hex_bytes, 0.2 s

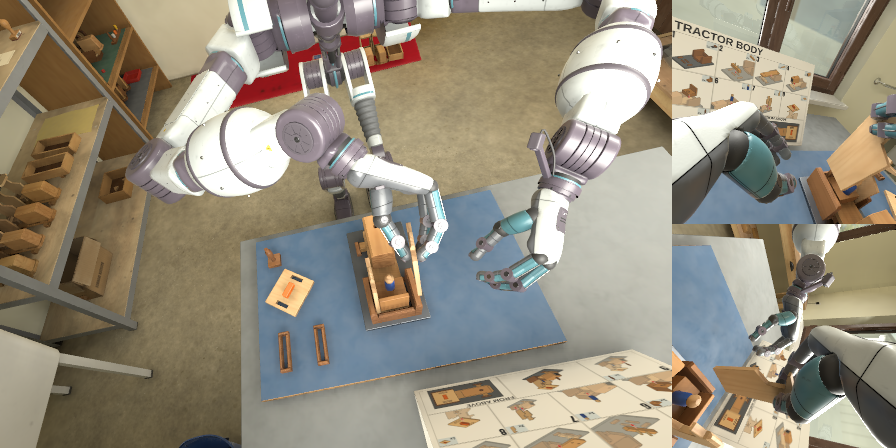R 43 513 259, 13 67 -73, 99 -2 16, 3, tips 22 42 153, 29 67 154, 5 64 154. L 173 621 269, -76 64 -12, -16 0 99, 23, tips 21 -36 153, 30 -80 155, 6 -80 155. Base. Camera 771, -14 84 52, 99 17 0

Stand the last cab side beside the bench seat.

8068018047F481878FFFF800800800800800800800800800800800800800800800CE4800800800800800800800800800800800800
